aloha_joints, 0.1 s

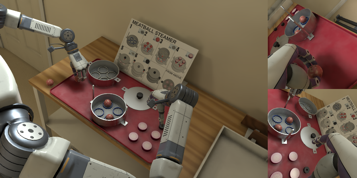R joints 58 50 -49 93 91 -74 -36, 569 -219 208, 0 0 -100, 37 93 0, 96, tips 15 -12 123, 23 106 124, 6 106 125, -10 40 66, -21 39 60. L joints 67 59 -92 87 118 -53 -77, 504 266 49, 0 0 -100, -4 100 0, 24, tips 15 -28 124, 23 -66 125, 6 -67 125, -10 -41 61, -21 -40 55. Torso joints 799. Base. Camera 26 -568 952, 53 47 -71, 75 -65 12
[1.176, 1.023, -1.601, 1.517, 2.058, -0.928, -1.340, 0.25, 0.015, -0.028, 0.124, 0.023, -0.066, 0.125, 0.006, -0.067, 0.125, -0.010, -0.041, 0.061, -0.021, -0.040, 0.055, 1.004, 0.868, -0.855, 1.616, 1.588, -1.297, -0.622, 1.00, 0.015, -0.012, 0.123, 0.023, 0.106, 0.124, 0.006, 0.106, 0.125, -0.010, 0.040, 0.066, -0.021, 0.039, 0.060, 0.799, 0.000, 0.000, 0.000]

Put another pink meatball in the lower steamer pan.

[1.284, 1.001, -1.600, 1.551, 2.068, -1.054, -1.316, 0.10, 0.016, -0.030, 0.123, 0.023, -0.064, 0.125, 0.006, -0.065, 0.124, -0.010, -0.042, 0.059, -0.021, -0.041, 0.053, 1.005, 0.868, -0.854, 1.613, 1.589, -1.299, -0.624, 1.00, 0.015, -0.012, 0.123, 0.023, 0.106, 0.124, 0.006, 0.106, 0.125, -0.010, 0.040, 0.066, -0.022, 0.039, 0.061, 0.799, 0.000, 0.000, 0.000]
